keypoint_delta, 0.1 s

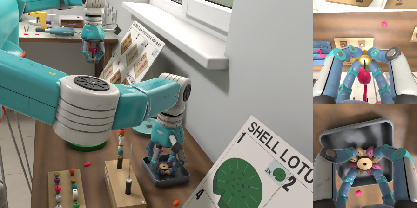R 63 485 734, 0 100 0, -83 0 56, 38, tips 0 -26 123, 26 0 122, 0 26 122, -26 0 122. L -201 347 1182, 0 100 0, 87 0 -49, 16, tips 0 15 123, 15 0 123, 0 -15 124, -15 0 123. Base. Camera 507, 3 39 92, 100 -9 0

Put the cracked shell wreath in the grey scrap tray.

R501506499487499509511499492t500508497i490498497m500489496r510498497 L500500500487500507513500493t500492497i490499495m501514493r511499495
